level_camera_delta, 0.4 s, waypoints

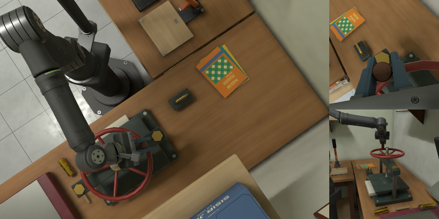R -60 984 -45, 69 71 15, 22 0 -98, 24. Camera 1328, 0 100 8, 100 0 0

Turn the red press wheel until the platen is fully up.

R412500553500501500476
